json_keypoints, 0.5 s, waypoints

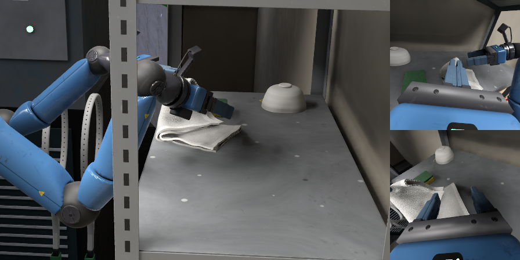R 557 -531 1460, 89 8 -45, 9 -100 0, 75. L 585 -363 1494, 30 -95 -1, -95 -30 0, 4. Camera -360 -1473 1885, 64 69 -34, 74 -67 2
{"right": {"points": [450.5, -540.4, 1514.7, 552.8, -483.4, 1460.4, 561.3, -578.0, 1460.2]}, "left": {"points": [549.0, -248.3, 1495.5, 573.3, -366.4, 1494.2, 596.0, -359.3, 1494.2]}}

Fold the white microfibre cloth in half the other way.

{"right": {"points": [476.5, -509.3, 1500.9, 580.2, -468.2, 1446.8, 585.9, -530.9, 1446.7]}, "left": {"points": [549.4, -247.8, 1495.2, 575.2, -365.5, 1493.9, 594.6, -359.5, 1493.9]}}
